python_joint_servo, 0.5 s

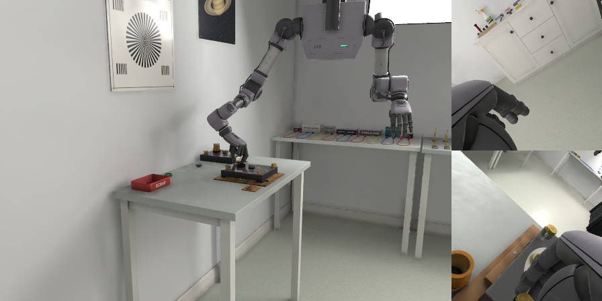R joints 0 29 77 66 -84 -102, 333 -389 58, 0 -2 -100, 0 100 -2, 16, tips 15 31 124, 22 61 126, 5 63 125, -12 41 57, -27 38 53. L joints -30 4 133 2 -66 3, 310 280 215, 0 0 -100, -100 0 0, 96, tips 15 12 123, 26 -105 124, 5 -107 125, -16 -106 122, -40 -102 103. Torso joints 677. Base. Camera 1988 88 434, -93 -30 -19, -31 95 0
right.servo_j([-0.006, 0.513, 1.342, 1.152, -1.473, -1.780])
right.gripper.move(0.016)
right.move_thumb(0.015, 0.031, 0.124)
right.move_index(0.022, 0.061, 0.126)
right.move_middle(0.005, 0.063, 0.125)
right.move_ring(-0.012, 0.041, 0.057)
right.move_little(-0.027, 0.038, 0.053)
left.servo_j([-0.520, 0.064, 2.324, 0.030, -1.157, 0.048])
left.gripper.move(0.096)
left.move_thumb(0.015, 0.012, 0.123)
left.move_index(0.026, -0.105, 0.124)
left.move_middle(0.005, -0.107, 0.125)
left.move_ring(-0.016, -0.106, 0.122)
left.move_little(-0.040, -0.102, 0.103)
torso.move(0.677)
base.move(0.000, 0.000, 0.000)

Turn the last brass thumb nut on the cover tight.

right.servo_j([-0.366, 0.490, 1.669, 0.818, -0.711, -0.595])
right.gripper.move(0.001)
right.move_thumb(0.016, 0.041, 0.121)
right.move_index(0.021, 0.054, 0.124)
right.move_middle(0.005, 0.057, 0.123)
right.move_ring(-0.012, 0.042, 0.056)
right.move_little(-0.027, 0.039, 0.052)
left.servo_j([-0.519, 0.059, 2.324, 0.026, -1.158, 0.044])
